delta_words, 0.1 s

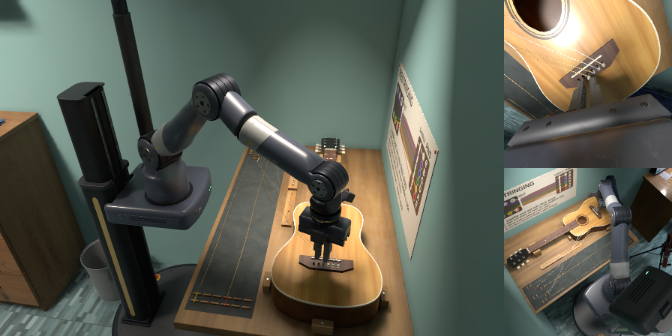R 142 691 673, 0 100 1, 85 0 -52, 10. Base. Camera 816, -2 54 84, 100 4 0

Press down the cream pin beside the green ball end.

R left 4 down 1 near 2 ccw 12 B500500500
